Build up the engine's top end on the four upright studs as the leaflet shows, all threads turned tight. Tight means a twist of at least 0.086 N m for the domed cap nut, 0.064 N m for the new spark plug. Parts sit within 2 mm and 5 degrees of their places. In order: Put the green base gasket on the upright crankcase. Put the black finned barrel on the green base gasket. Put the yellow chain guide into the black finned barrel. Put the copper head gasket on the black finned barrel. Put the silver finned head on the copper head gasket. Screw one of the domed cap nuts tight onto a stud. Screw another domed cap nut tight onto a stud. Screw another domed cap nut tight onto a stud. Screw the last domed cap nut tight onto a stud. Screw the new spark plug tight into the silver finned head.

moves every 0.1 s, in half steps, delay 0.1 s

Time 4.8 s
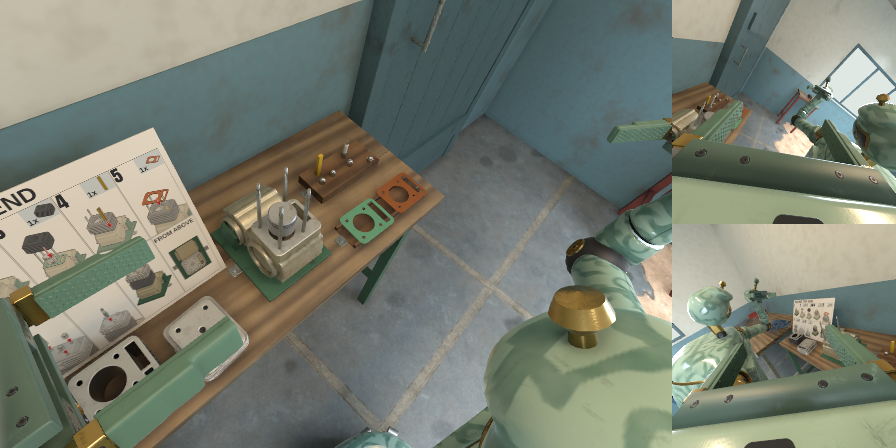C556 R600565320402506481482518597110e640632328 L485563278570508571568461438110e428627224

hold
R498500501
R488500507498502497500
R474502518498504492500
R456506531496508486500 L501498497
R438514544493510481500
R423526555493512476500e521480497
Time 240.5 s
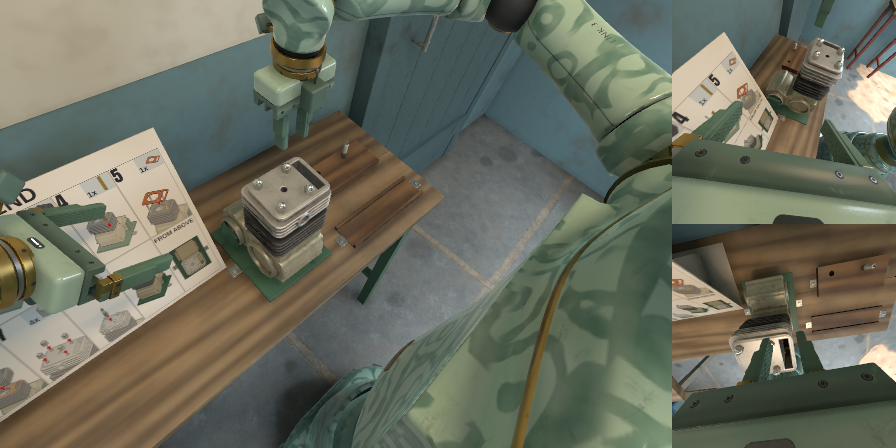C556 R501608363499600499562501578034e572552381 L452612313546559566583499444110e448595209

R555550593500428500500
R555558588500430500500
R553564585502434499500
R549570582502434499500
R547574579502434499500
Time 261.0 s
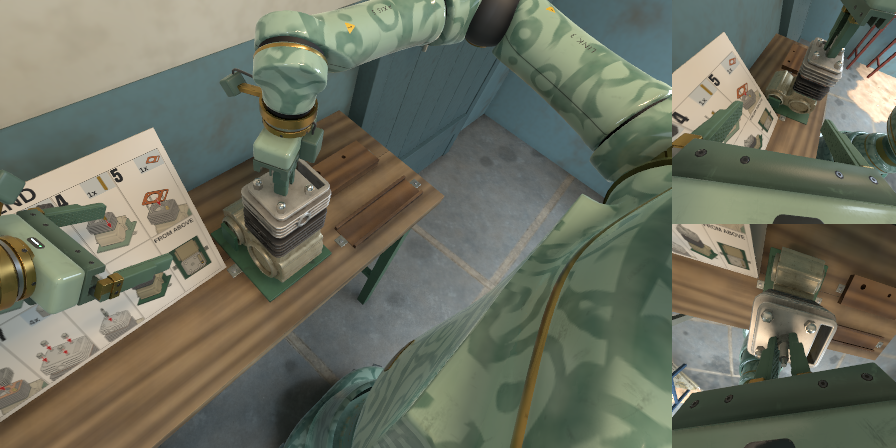C556 R498614342500600500541500591015e562556377 L452612312546559566583499444110e448596209

R500500500500620500500
R500500500500620500500
R500500500498618501500
R500500500498620501500
R500500500500620500500
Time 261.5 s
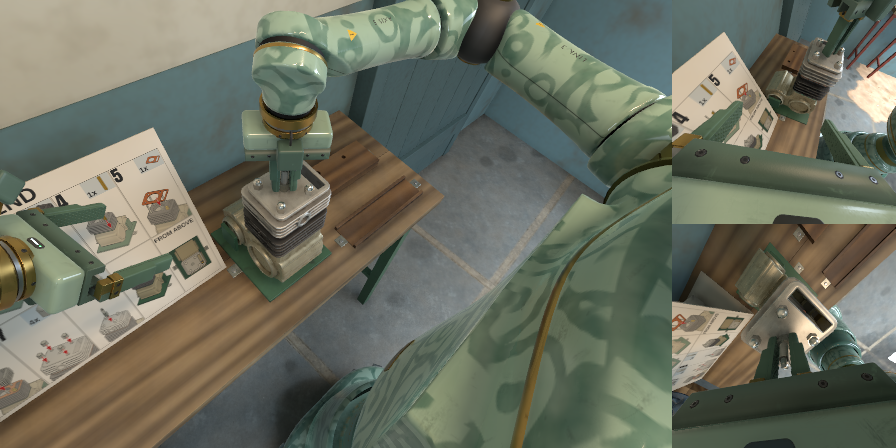C556 R498614342499600500600501506015e562563377 L452612312546559566583499444110e448595209

R500500500500618500500e497536495
R500500500498620501500
R500500500498610501500
R500500500498572501500
hold
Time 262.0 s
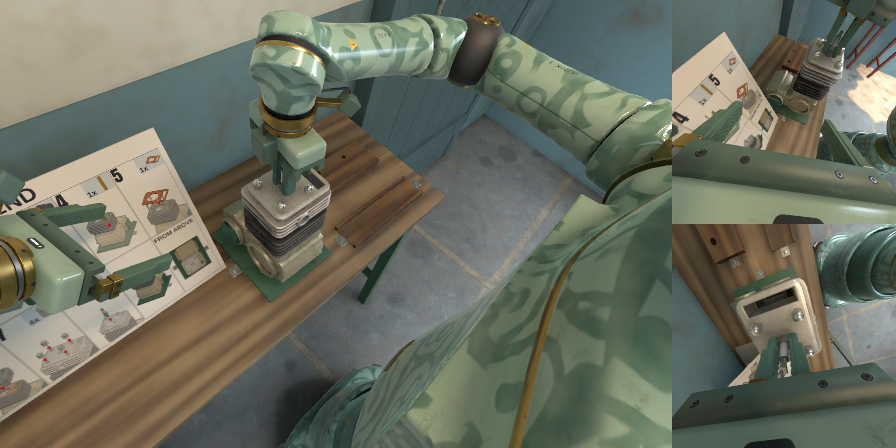C556 R498615342500600500553500415015e562571376 L452612312546559566583499444110e448596209

R500500500500504500500
hold
R500500500500492500511
R500500500500450500500
R502498499500406500500
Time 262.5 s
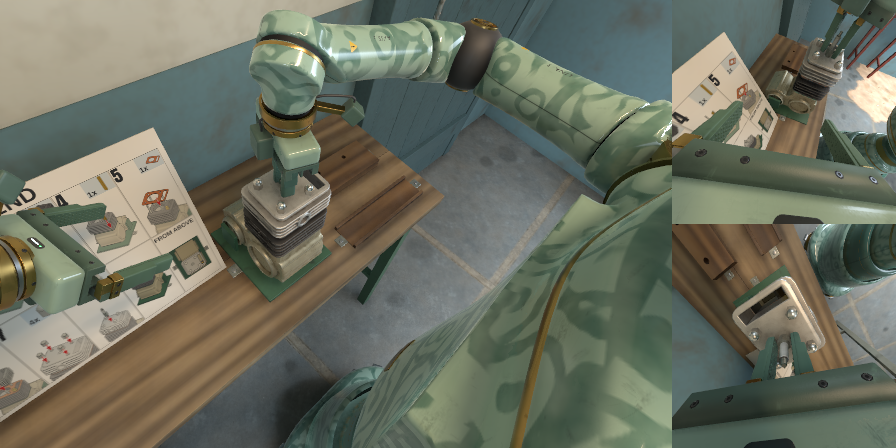C556 R498615342499600500544500410026e562572375 L452612313546559566583499444110e448596209

R502498499500386500500
R502498499500380500500
R500498500500382500500
R500498500500382500500
R502498499501380502500
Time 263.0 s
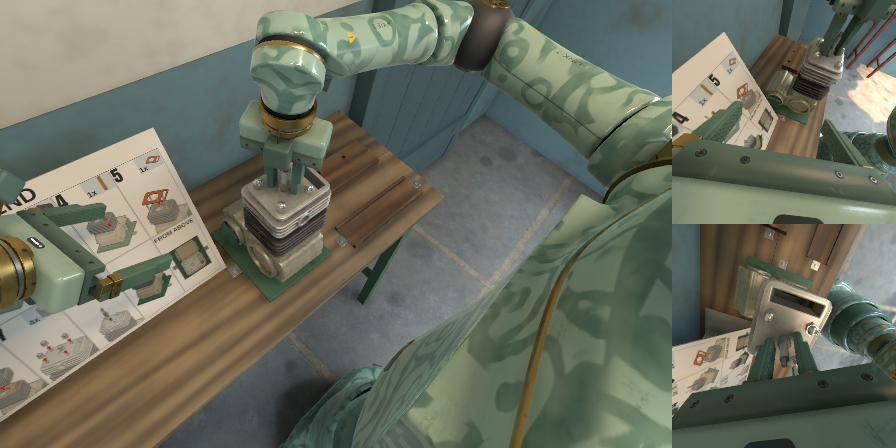C556 R498615342500600500599500486026e562564377 L452612313546559566583499444110e448596209

R502498499501378502500
R502500499500380500500
R500500500500382500500e499482498
R500498500500380500500
R500498500500380500500
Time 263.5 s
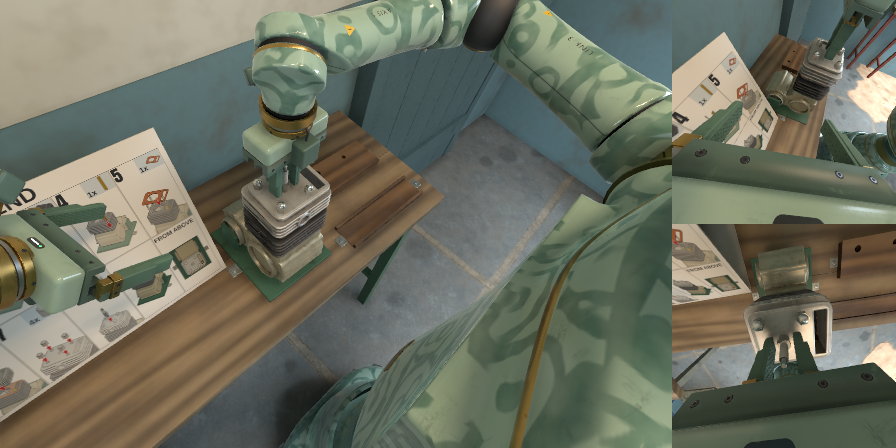C556 R498615342500600500558500581026e562557377 L452612313546559566583499444110e448595209

R502500499500380500500
R502498499500382500500
R502498499500380500500
R502498499500380500500
R500498500500382500500
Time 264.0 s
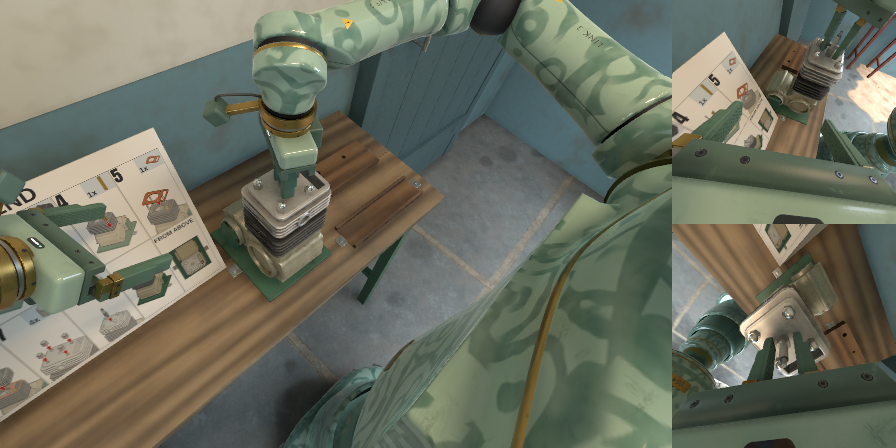C556 R498615342500600500454500589026e562551376 L452612313546559566583499444110e448595209

R500498500500380500500
R500498500498380501500
R502500499500380500500
R502500499501380502500
R502500499500380500500
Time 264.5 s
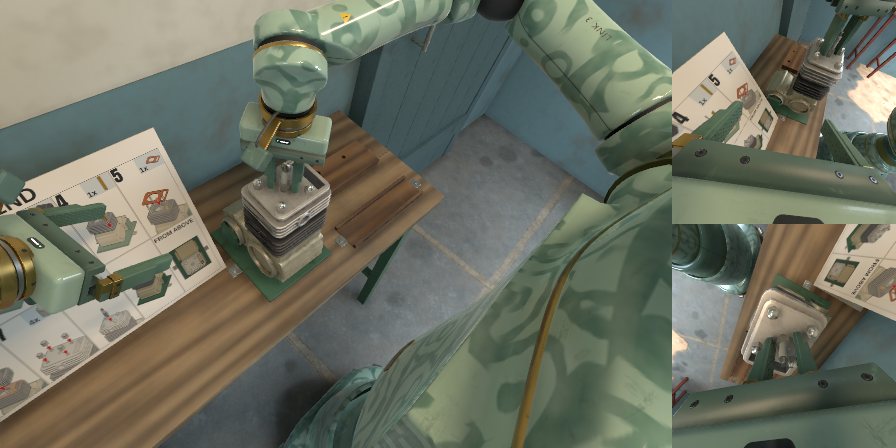C556 R498614342500600500400500501026e562546375 L452612313546559566583499444110e448595209

R500498500500380500500e502492499
R500498500500390500500
R500498500500428500500
hold
R502500499
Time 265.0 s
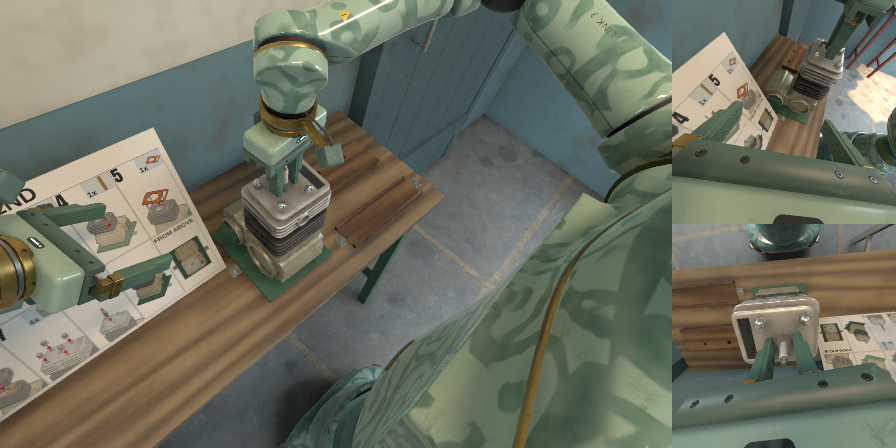C556 R498614342500600500442499419026e561543374 L452612313546559566583499444110e448595209

hold
R502500499500508500483
R500498500500548500500
R500498500500592500500
R500498500500614500500
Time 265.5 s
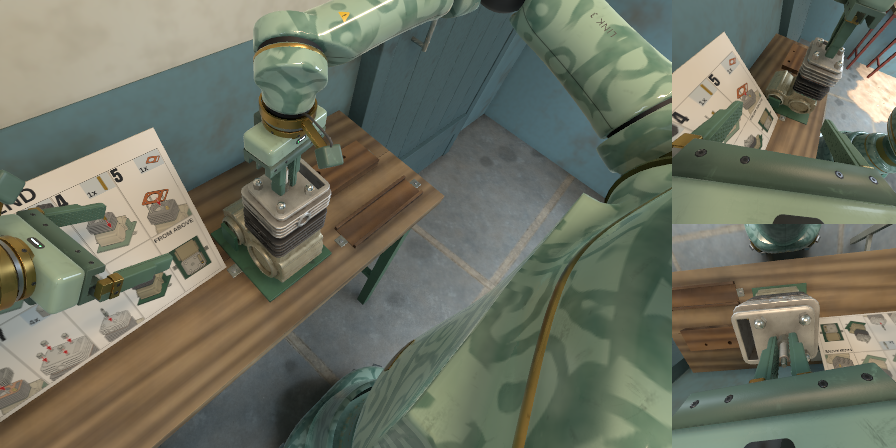C556 R498615342500600500432500427015e561543374 L452612312546559566583499444110e448595209

R500498500500620500500
R500498500500620500500
R500498500500620500500
R500498500500620500500
R500498500500620500500
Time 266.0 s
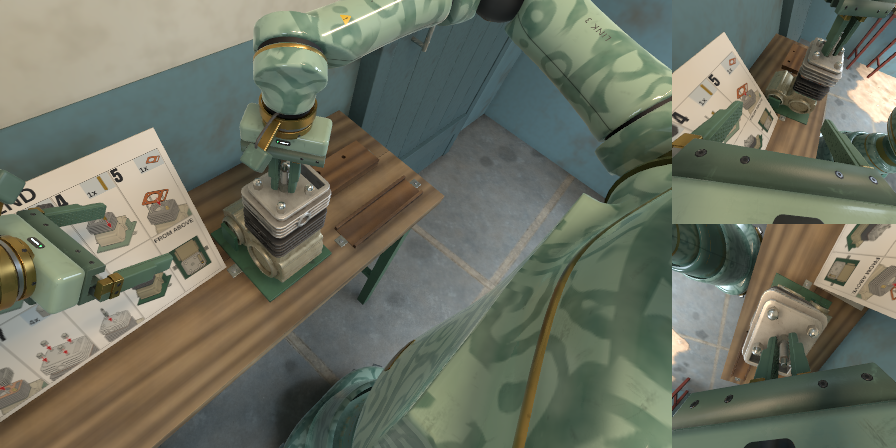C556 R498615342500600500403500524015e562547375 L452612313546559566583499444110e448595209

R500498500498618501500
R500498500498618501500
R500498500500620500500e500528504
R500498500500622500500
R500498500500620500500
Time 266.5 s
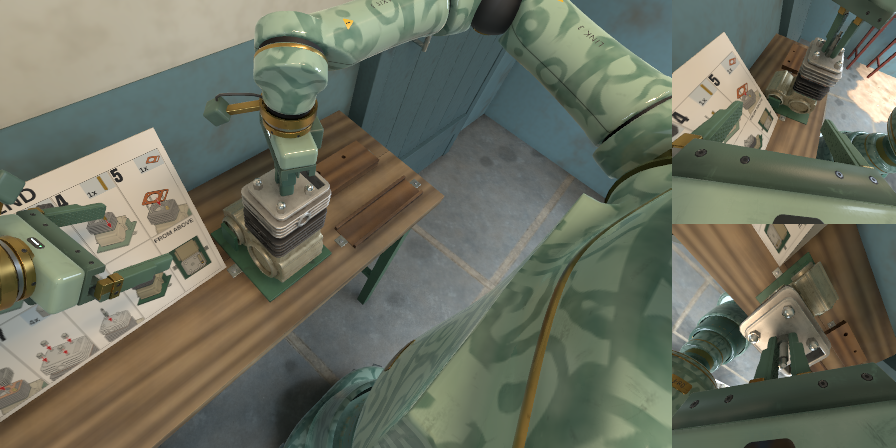C556 R498615342500600500477500597015e562552376 L452612312546559566583499444110e448595209

R500500500500620500500
R500500500500620500500
R500500500500620500500
R500500500500620500500
R500500500498620501500
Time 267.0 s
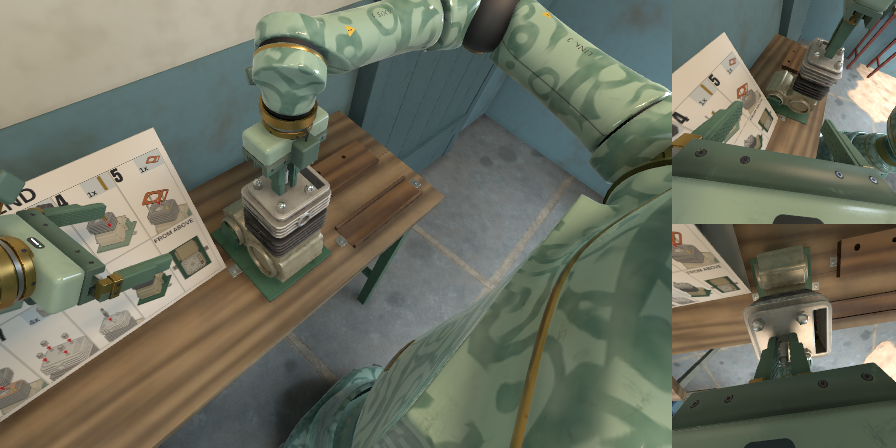C556 R498615342500600500576500565015e562559377 L452612312546559566583499444110e448596209

R500500500498618501500
R500500500500618500500
R500500500500620500500
R500500500500620500500
R500500500498620501500e499538494
